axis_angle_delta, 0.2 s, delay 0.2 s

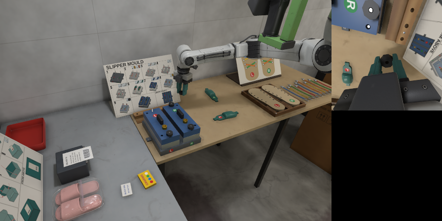R 863 271 104, 0 1 -100, 89 45 1, 29. Base. Camera -55 762 717, 75 -32 -58, -39 -92 1

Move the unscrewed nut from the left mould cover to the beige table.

position: 1.7 -5.5 -8.4; rotation: -0.01 0.01 -1.00 43.8; gripper: 2.0
base: 0.0 0.0 0.0
